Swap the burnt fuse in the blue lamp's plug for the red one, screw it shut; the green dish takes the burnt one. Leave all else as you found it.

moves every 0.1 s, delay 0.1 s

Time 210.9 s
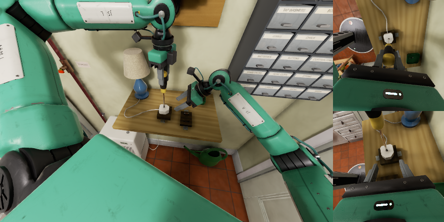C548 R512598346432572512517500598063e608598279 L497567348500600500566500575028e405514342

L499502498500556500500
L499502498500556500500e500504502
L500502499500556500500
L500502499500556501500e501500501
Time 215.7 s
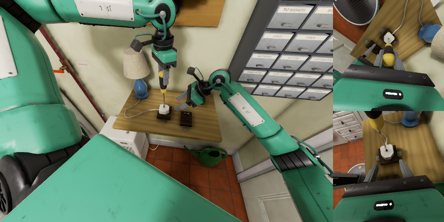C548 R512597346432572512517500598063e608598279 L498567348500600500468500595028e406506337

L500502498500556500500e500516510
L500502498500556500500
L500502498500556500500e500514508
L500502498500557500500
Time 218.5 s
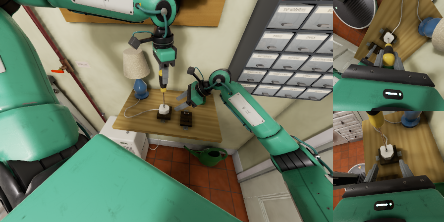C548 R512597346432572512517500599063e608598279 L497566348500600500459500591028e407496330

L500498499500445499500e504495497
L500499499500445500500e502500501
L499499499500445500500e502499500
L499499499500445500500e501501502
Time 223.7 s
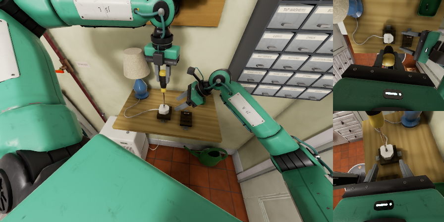C548 R512597346432572512517500598063e608598279 L497566347500600500598500478028e405510339

L501499498500444500500
L501499499500445500500e504487493
L502498499500445499500
L501498499500445500500
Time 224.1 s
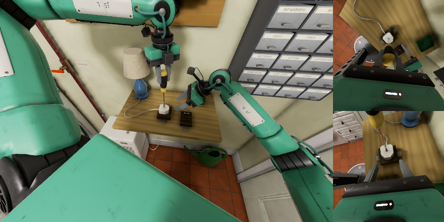C548 R512597346432572512517500599063e608598279 L497566347500600500575500566028e405503335

L501498499500444500500e505485492
L501499499500445500500
L500499499500445500500
L500498499500444499500
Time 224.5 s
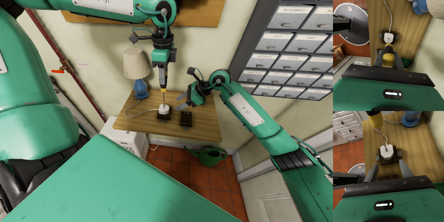C548 R512598346432572512517500599063e608598279 L498566348500600499501501600028e408495330

L500498499501445500500e505491493
L500499499500445500500e503499500
L500500500500444500500e501502503
L499499500500444500500e501502503
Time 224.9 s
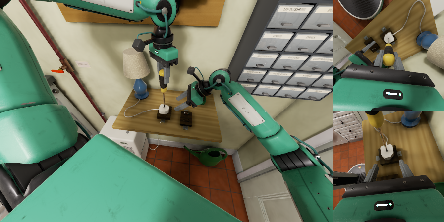C548 R512597346432572512517500598063e608598279 L497566348500600500426500567028e408493328

L499498499500445500500e502499500
L500498498500445500500e501500501
L500499498500445500500e502499500
L500499499500448500500e501501502
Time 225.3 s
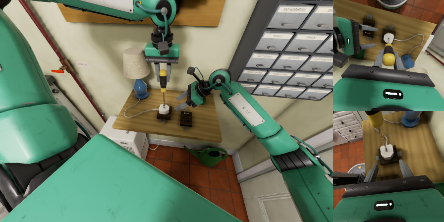C548 R512597346432572512517500598063e608598279 L497566348500600500400500491028e408492327

L500498499500468500500
L500499498500489500500
L500499498
hold
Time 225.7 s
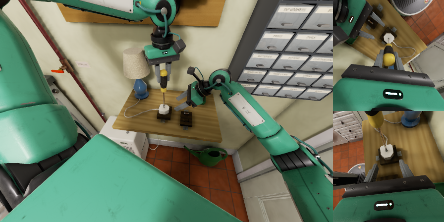C548 R512597346432572512517500598063e608598279 L497566348500600500407500463028e408492327

L500499499500499500500
L500503498500497500500
L500506498
L501504498500519500500
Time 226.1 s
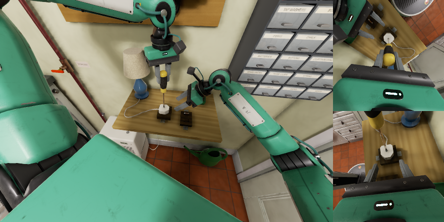C548 R512597346432572512517500598063e608598279 L497567348500600500408500460028e408492327

L501502499500542500500e497517515
L501502499500552500500
L501502499500555500500e497520515
L501502498500555500500
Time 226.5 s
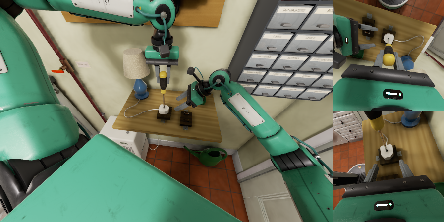C548 R512598346432572512517500598063e608598279 L497568348500600500404500529028e407499333

L501502498500555500500e498518513
L501502498500555500500
L501502498500555500500e499517512
L501502498500555500500
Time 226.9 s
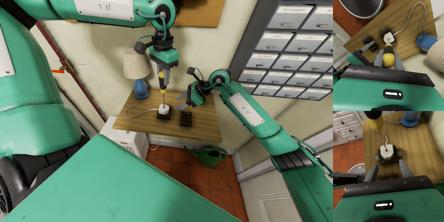C548 R512598346432572512517500598063e608598279 L497568348500600500447500585028e406504336

L500502498500556500500
L500502498500555500500e499516510
L500502498500555500500
L500502498500555500500e500516509
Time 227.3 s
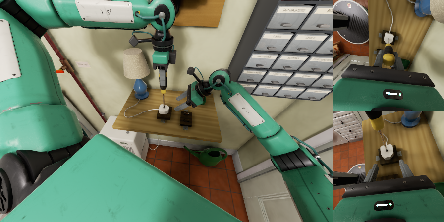C548 R512598346432572512517500598063e608598279 L497568348500600500536500593028e405511340

L500502498500555500500
L500502498500555500500
L499502498500555500500
L499502498500556500500e500504502
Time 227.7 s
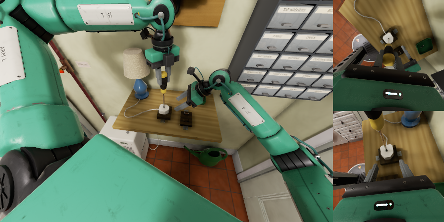C548 R513597346432572512517500598063e608598279 L497568347500600500593500537028e405515342

L500502499500555500500
L500502499500555500500e501500500
L500502499500556500500
L500502499500556500500
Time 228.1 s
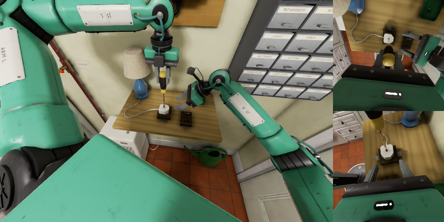C548 R513597346432572512517500598063e608598279 L497568347500600500594500467028e404515342

L500502499500551500500e501501501
L500502499500532500500
L501502498500513500500
hold
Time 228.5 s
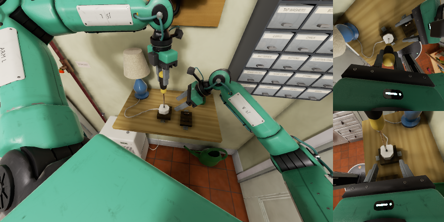C548 R513597346432572512517500598063e608598279 L497568348500600500561500421028e404515342

hold
L500501499500496500500
L500500498500492500500
L500496498500493500500
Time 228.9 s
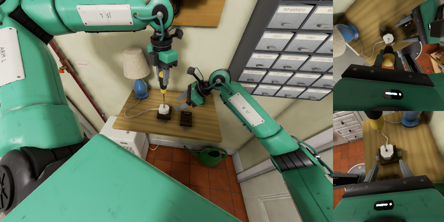C548 R512597346432572512517500598063e608598279 L497568347500600500563500423028e404515342

L501492498500495500500
L501487498500493500500
R501499499500500500493 L501485498500490500500
L500488498500492500500
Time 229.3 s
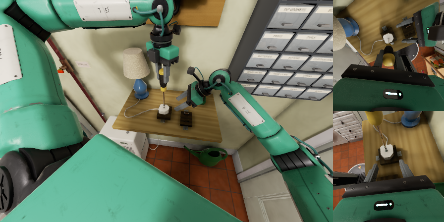C548 R513597346432572512517500598057e608598279 L497563347500600500573500432028e404512340

L500493499500497499500
L500494498500498498500
L499493497500496496500
R500499498 L499494496500493493500
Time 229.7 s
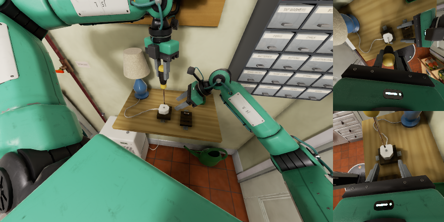C548 R513597346432572512517500599056e608598279 L497561347502600500576498435028e404512340

L498496496499491490500
R499498499501500502500 L497497496499489488500
R499497499501499504500 L497498496499488487500
R498495499502496506500 L498499495499488487500
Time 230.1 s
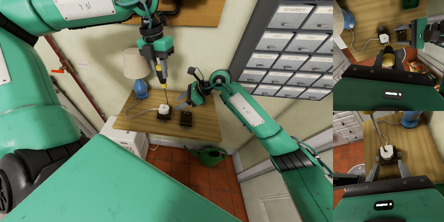C548 R512597346430570512517500599056e608599278 L495560346520598500584483449028e393518336

R497493500503494509500 L498499496498488487500
R496491500503493513500 L497499496498488487500
R495489501503492515500 L496499496499487487500
R493486501504492515500 L495499497499487487500
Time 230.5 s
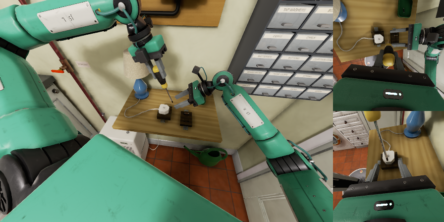C548 R510593347418556507507498600056e605605277 L494560345539592504587465466028e382526331

R491482502504492515500 L494500499499488487500
R489476503504491515500 L491501501499488487500
R487471505504491515500 L489503503499488487500
R485467506504492515500 L487505504499488487500
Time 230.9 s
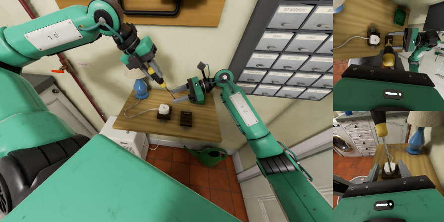C548 R507585348408539499496493600056e600608278 L491561345553584510584449481028e375535326

R485465507504492515500 L485505505499488488500
R487467506504493513500 L486503504499489489500
R489473504503494511500 L489502503499491491500
R492481502502496508500 L493502502499494494500
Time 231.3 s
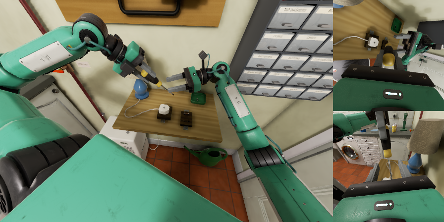C548 R500570352402518489486485598056e588606285 L485563348565573520575434497028e364554316

R496488501501498505500 L496501501500497496500
R499494500 L499500500500498498500
hold
hold
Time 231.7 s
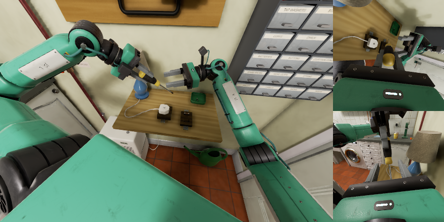C548 R499567353402513487485484598056e586605286 L484564349567571522572431500028e363557314

hold
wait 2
R497499498
R493500497
R488501497e489502502
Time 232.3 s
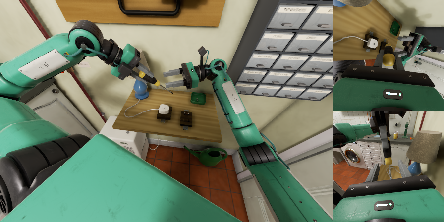C548 R497568353402513487485484598056e585606286 L484564349567571522572431500028e363557314

R484502496
R482502496501499500500
R483502496
R489501497
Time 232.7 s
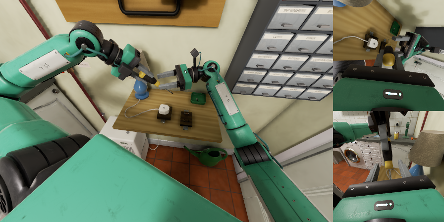C548 R490569352402514486484483597056e580607287 L484564349567571522572431500028e363557314

R494500497
hold
hold
R500499499500500500460
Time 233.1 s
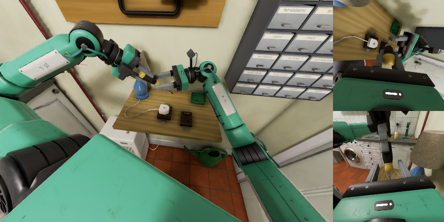C548 R488569351402514486484483597056e579607287 L484564349567571522573431500028e363557314

R500499499500500500460
R500499498500500500460
R501499498500500500468
hold
